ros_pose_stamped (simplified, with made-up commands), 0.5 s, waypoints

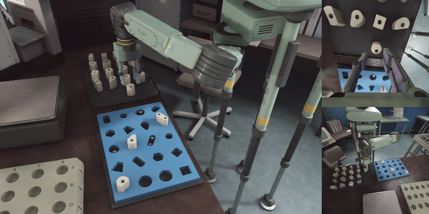R 602 -58 85, 0 0 -100, -99 -10 0, 41. Base. Camera 753 801 659, -23 -73 -64, -95 31 0
pose: {position: {x: 0.6016, y: -0.0582, z: 0.0850}, orientation: {x: -0.743, y: 0.670, z: -0.001, w: 0.000}}
gripper: {position: 0.0412}
base: {forward: 0.0000, left: 0.0000, turn_left: 0.000}

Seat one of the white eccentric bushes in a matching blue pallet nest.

pose: {position: {x: 0.5992, y: -0.0698, z: 0.0726}, orientation: {x: -0.754, y: 0.657, z: -0.003, w: -0.004}}
base: {forward: 0.0000, left: -0.0001, turn_left: 0.000}
